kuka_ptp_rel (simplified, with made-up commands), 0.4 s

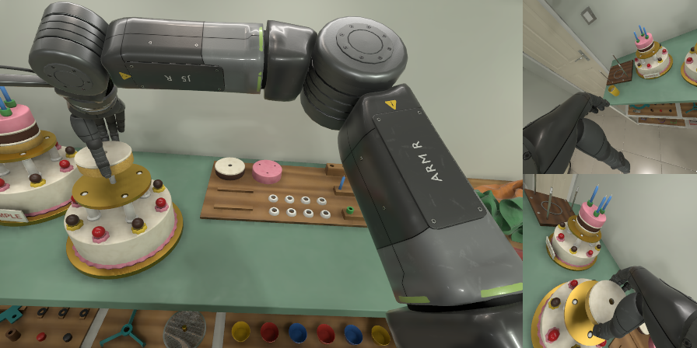R joints 128 19 -106 82 -96 72 -112, 609 -51 207, 1 0 -100, 100 -5 1, 79, tips 15 1 125, 21 94 126, 4 95 125, -13 90 121, -28 105 102. L joints 149 65 -98 94 96 -94 28, 462 373 355, 0 0 -100, -100 0 0, 96, tips 15 12 123, 21 -106 124, 4 -106 125, -13 -107 122, -28 -104 102. Torso joints 197. Base. Head -35 30. Camera 141 -50 476, 63 -50 -59, -57 -82 8

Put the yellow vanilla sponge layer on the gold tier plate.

R: PTP_REL {A1 -0.77, A2 0.06, A3 -0.43, A4 0.55, A5 -0.88, A6 -0.68, A7 0.83}
R: GRIP(64.4)
